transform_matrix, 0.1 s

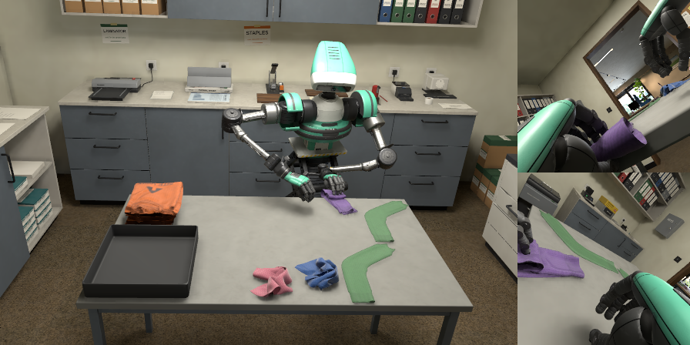R 487 -243 55, 26 28 -93, 62 69 38, 21, tips 15 29 124, 21 65 125, 4 65 125, -13 65 122, -28 68 110. L 405 -74 10, 84 -6 -54, -54 4 -84, 25, tips 15 -28 125, 21 -67 126, 4 -67 126, -13 -65 122, -28 -67 109. Base. Camera 2092 -903 1012, -87 23 -44, 25 97 3
right matrix: -0.740 0.621 0.258 0.487 0.672 0.686 0.278 -0.243 -0.005 0.379 -0.925 0.055; gripper: 0.021; thumb: 0.015 0.029 0.124; index: 0.021 0.065 0.125; middle: 0.004 0.065 0.125; ring: -0.013 0.065 0.122; little: -0.028 0.068 0.110
left matrix: -0.071 -0.540 0.838 0.405 -0.997 0.037 -0.061 -0.074 0.002 -0.841 -0.542 0.010; gripper: 0.025; thumb: 0.015 -0.028 0.125; index: 0.021 -0.067 0.126; middle: 0.004 -0.067 0.126; ring: -0.013 -0.065 0.122; little: -0.028 -0.067 0.109
base: 0.000 0.000 0.000

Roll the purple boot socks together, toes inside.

right matrix: -0.740 0.621 0.258 0.487 0.672 0.686 0.278 -0.243 -0.004 0.379 -0.925 0.055; thumb: 0.015 0.030 0.124; index: 0.021 0.065 0.126; middle: 0.004 0.065 0.126; little: -0.028 0.067 0.109
left matrix: -0.074 -0.544 0.836 0.404 -0.997 0.034 -0.066 -0.074 0.007 -0.838 -0.545 0.010; gripper: 0.000; thumb: 0.017 -0.051 0.116; index: 0.020 -0.052 0.121; middle: 0.005 -0.059 0.123; ring: -0.013 -0.060 0.122; little: -0.028 -0.063 0.109
